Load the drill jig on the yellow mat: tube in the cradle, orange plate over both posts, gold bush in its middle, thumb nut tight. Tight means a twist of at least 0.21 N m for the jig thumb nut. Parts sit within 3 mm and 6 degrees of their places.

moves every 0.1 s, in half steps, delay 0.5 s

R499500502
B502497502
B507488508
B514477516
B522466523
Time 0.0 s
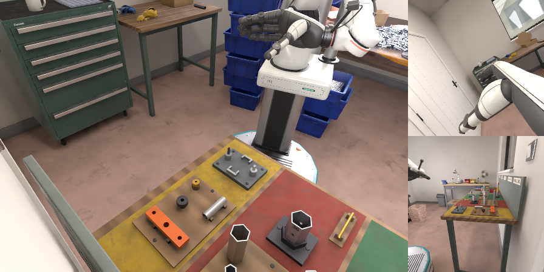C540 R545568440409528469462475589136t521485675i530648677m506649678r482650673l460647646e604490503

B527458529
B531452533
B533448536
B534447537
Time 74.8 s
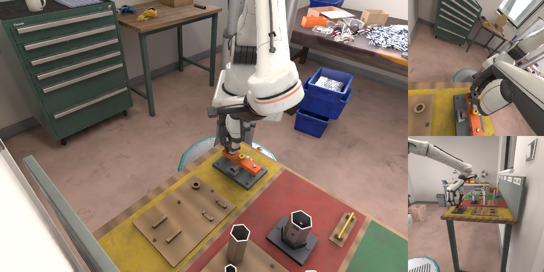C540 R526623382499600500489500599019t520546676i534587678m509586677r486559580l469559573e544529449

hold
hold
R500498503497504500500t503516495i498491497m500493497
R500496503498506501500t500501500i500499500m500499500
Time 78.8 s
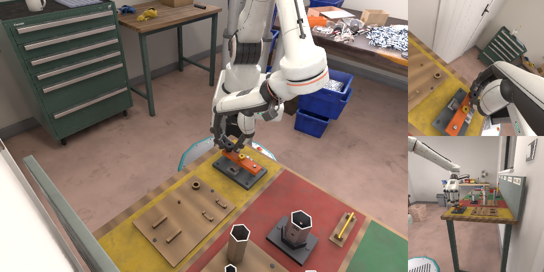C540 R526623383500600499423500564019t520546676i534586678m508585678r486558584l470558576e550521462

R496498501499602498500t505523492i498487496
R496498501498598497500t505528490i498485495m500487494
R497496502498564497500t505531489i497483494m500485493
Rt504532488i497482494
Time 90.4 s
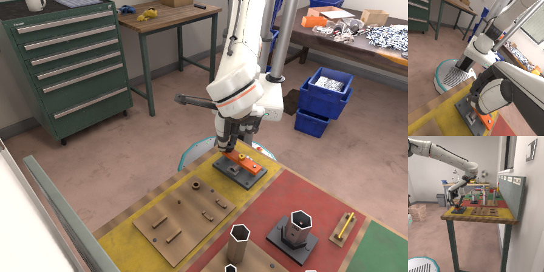C540 R525624383499600502531499595007t535555673i533579676m510588679r485561580l469559572e538532447

R510496493497504500500t496509497i499495498m500491497
R510496493497506500500t499500500i500501500m499500500l500500501
R508494494497500500500t499499500i499501500m499501500l500500501
R509490496499488498500t499498499i499501499m499501499l501500500
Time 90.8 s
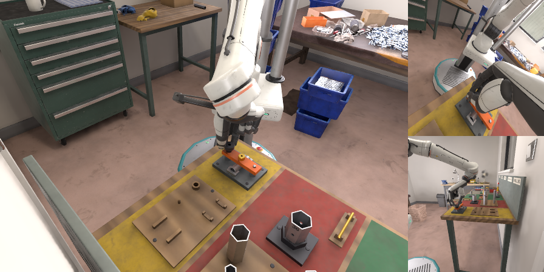C540 R524624383500600501532499595002t536559672i533579676m507587679r485561580l469559572e538531447

R509490499499460498500t498497500i499500499m499500499l501500499
R509492499497430500500t497495501i499502499m499502499r500499500l501500500
R507494500498416501500t490487504i499506500m501503499r500498506l500499502
R506496501501412502500t481485505i499503501m502497499r501496514l501496512
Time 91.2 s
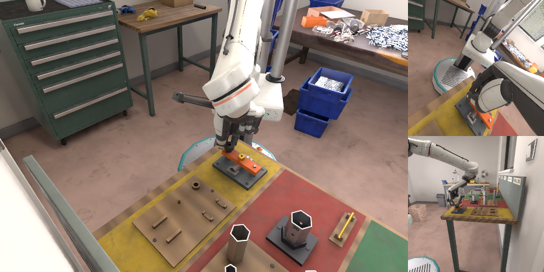C540 R525624383500600501534499594005t537559672i534580677m508589679r485561580l469559572e537531447

R504502502501430502500t485489504i500503501m502494499
R501506502501456502500t492496502i500502501
R498504501500484500500t499504499i500498499m500499499
R498502501500506500500t502521494i499490497m500492496r500501498l501501498
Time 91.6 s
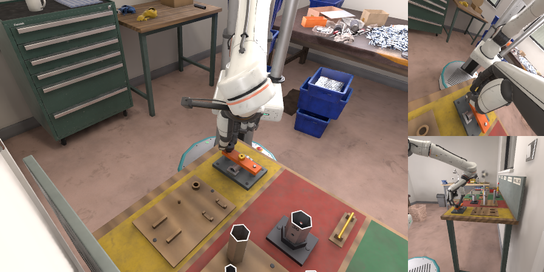C540 R525623382501600500506500600012t538556672i534586677m507591679r485561580l469559572e541530448

R498500501500524500500t504535487i498483494m499485493r500500496l501501496
R498500501500534500500t505539484i497481493m499481491r500500496
R497498502500538500500t504534487i497484495m499483493r500500496l501501496
R500498503500538500500t505529490i498486496m500485494r500500496l501501497
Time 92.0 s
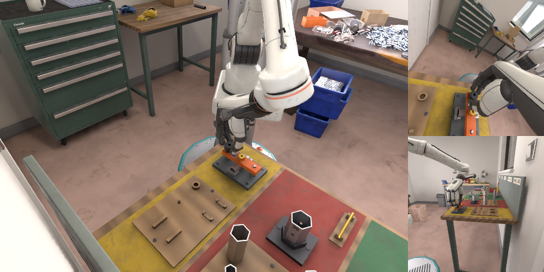C540 R526623382500600500458500591027t521541677i533591678m509589678r486557593l469555584e547526452

R500498503500540500500t507525492i498489497m500487495r500500496l501501497
R501498502500538500500t509529490i498488496m500485494r500501496l500501497
R500500503499538498500t511533487i497486495m499482492r500501496l500501497
R501498502499540498500t513537485i497485494m499480491r499501496l500501497
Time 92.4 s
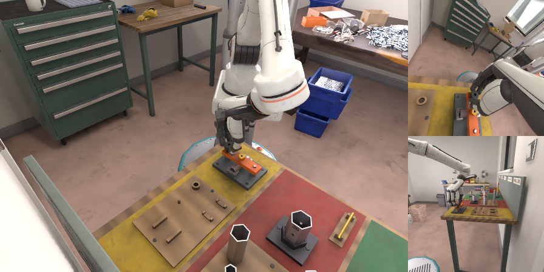C540 R526623382500600500471500596019t520547675i534587677m508588677r486557590l470556581e546528450

R501498502499540498500t515536485r499501496l500501497
R504498502500540500500t517536485m498479490
R501498502498528501500r500502498l500501498
Rt519536486
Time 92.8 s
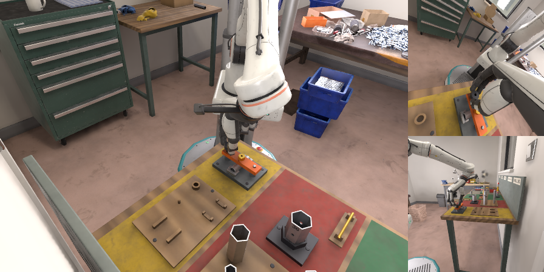C540 R526623382499600501499499600018t515547675i534585677m509589677r486557586l470557577e542530447

Rt521535486i495484494r500502499
R502498503499502498500
Rt518530489i496486495m500483493r499501499
R501498502499506498500t508513496i498494498m500493497
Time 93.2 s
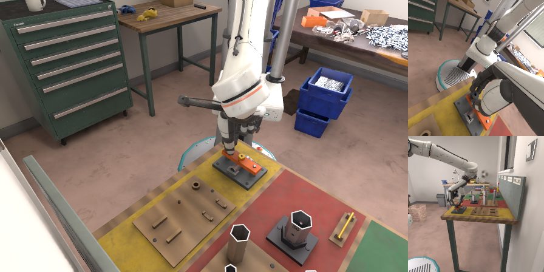C540 R525624382499600501528499596016t512549674i535585677m509589677r486558581l469559573e539532446

R501498502499508498500t500499500i500501500m500501500r500499500
R501494502499502498500
R503490500499490498500t501498500i500502500m500501500
R501492502498460501500t501499500i500501500m500502500
R500496503498430501500t501497500i500502500m500504500
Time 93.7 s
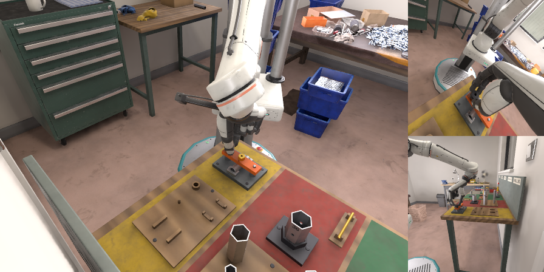C540 R525624382499600501531500595016t512549674i535584677m508588677r486560580l469559572e538531447

R501496502500416500500
R500498503501414502500t510498502i497501501m501500501r500498510l501497509
R500502503501432502500t510502502i497497501m501497501r500498514l501496513
R500506503501456502500t508502502
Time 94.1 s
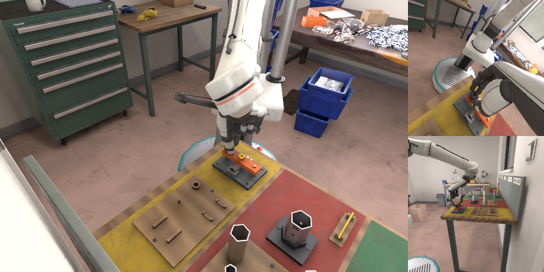C540 R526623382500600500530500595021t511547674i536588677m508590677r486559580l469559572e538531447

R498504501501484502500t503498501i500495500m500495500
R500502503501506502500t501498500i500500499m500495500
R500500503500524500500t501505499i500497499m500498499
R500500500500534500500t502522494i498490497m499492496r500500497l500500497
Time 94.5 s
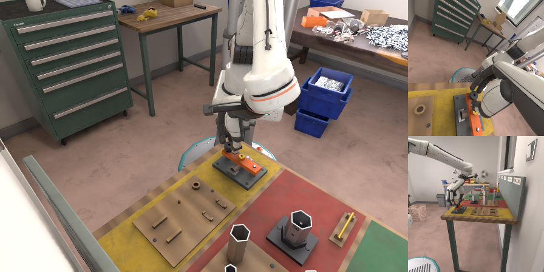C540 R526622382501600500474501597026t513544675i536590677m508594677r486558582l469559573e545528451

R500498500500538500500t504536487i497482494m499485492r500500496l501500496
R498498501500540500500t505541483i496479492m499480491r500500496l501501496
R500498503499538498500t506538485m499481492r500500496l501501496
R501498504499538498500t507534487i497482494m499483493r500500496l501501496
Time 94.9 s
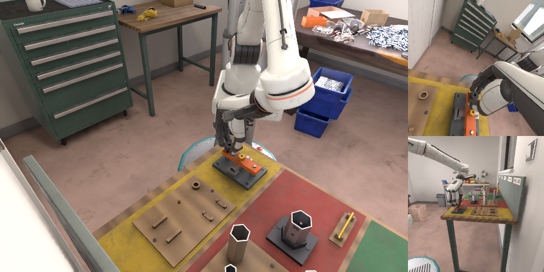C540 R526623382500600500459500591025t521542677i534587678m509589679r486557594l470555585e547527452

R502498503499540498500t509533487i497483494r500500496
R504498502500540500500t512538485i497483494m499481492r500501496l500501497
R504498502500540500500t514539484i496483493m499479490r500501496l500501497
R504498502499540498500t516539484r499501496l500501497
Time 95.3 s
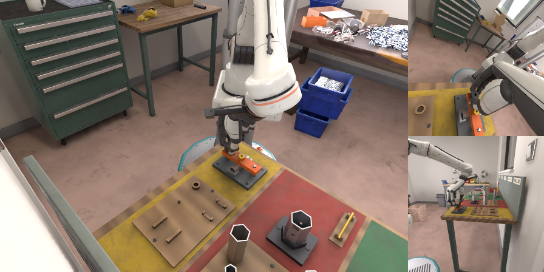C540 R526624382499600501485499599019t518547676i534586678m509589677r486557590l470556581e544529448

R504498502499526498500t518539484r499501497l500501497
R506498501499512498500
Rt521539484i495483494m498478490r500502498l500501498
hold
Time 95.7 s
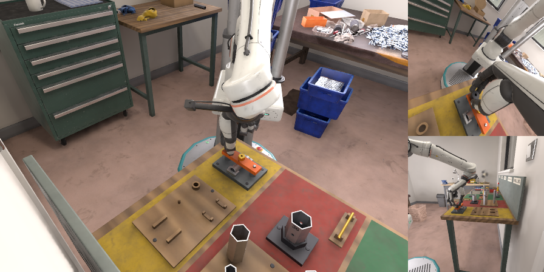C540 R525624382499600501513499599017t513548675i535583677m509590678r486557585l470557577e540531447

Rt519533488i496485495m499481492l500501499
R504498502499500498500t508514496i498494497m500492497r499500500l500500501
R504498502499496498500t499500500i500500499m501500500r500499501
R504494502499490498500t499499500i499501500m500501500
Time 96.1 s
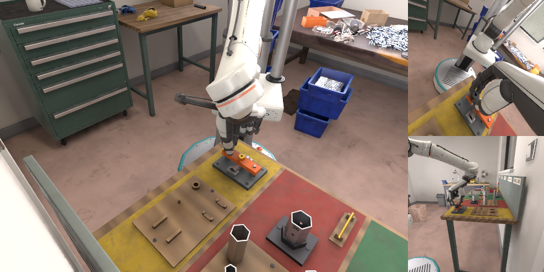C540 R525624382499600501531499595016t511549675i535582677m510590678r486558581l469558573e538532446

R504490502500486500500t500498500i499502500m500502500
R503476500498488501500t501498500i499502500m500502500
R503460500t501496500i500504500m500505500r500500501l501499500
R507442507493498505500t505492501i499508500m500506500r500499506l500500503
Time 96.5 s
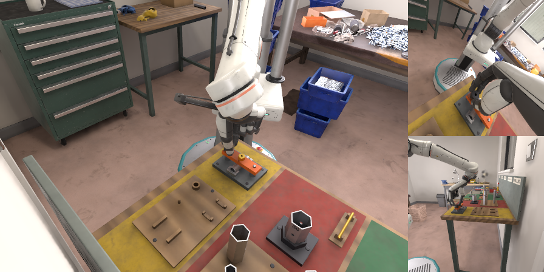C540 R525624382500600501530499595017t512548675i536583677m509590678r486560580l469559573e538532446

R510434515490500510500t507493501i499508500m500503500r500499505l501497507
R520438525484500516500t507496501m500499500l500499505
R525450532479500522500t505499500i499502500r500500503
R530460535474500526500t503500500m500499500l500500502
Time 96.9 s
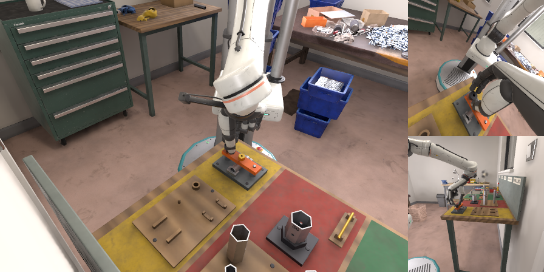C540 R526620382500600500522500597023t511545675i536587678m509592678r486559581l469559573e539531447

R529468534473500524500r500500503
R526472530476500522500r500500503l501500502
R523476525481500518500r500500503l501500502
R518482522485500513500r500500503l501500502
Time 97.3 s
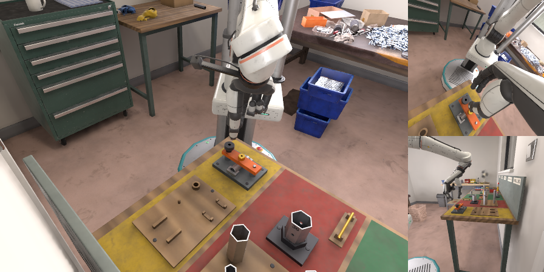C540 R529607385491599490522512597036t519538676i535595677m509596678r486558586l469557579e543524457

R513486518489500508500r500500503l500500502
R508490511493500505500l500499502
R505494507496500505500
R501498504l501499501
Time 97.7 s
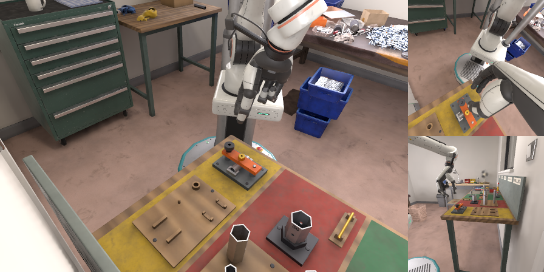C540 R534601391473592471518534592036t521538676i534595678m509595678r486558590l469557581e548515477

hold
R501496502
hold
hold
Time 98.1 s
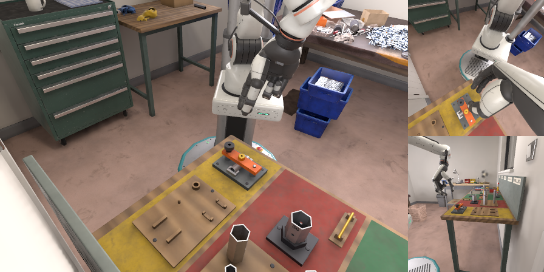C540 R536598393467587464515542589036t521538676i534595678m509595678r486558593l469556584e550513487

hold
hold
hold
hold
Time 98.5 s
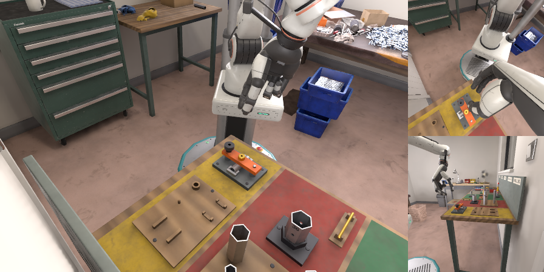C540 R536597394466587464515543589036t521538676i534595678m509595678r486558594l470556584e550513487

R498500501
hold
hold
hold
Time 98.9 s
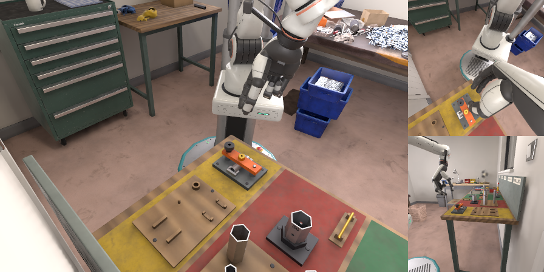C540 R536597394466587464515543589036t521538676i534595678m509595678r486558594l470556584e550513487

hold
hold
hold
hold
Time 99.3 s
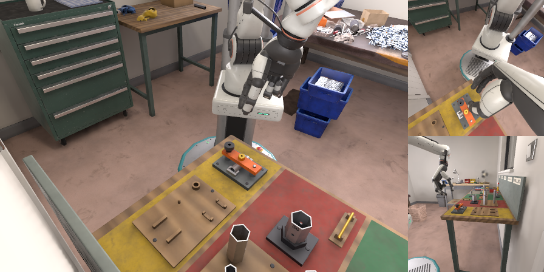C540 R536598394466587464515543589036t521538676i534595678m509595678r486558594l470556584e550513487

done
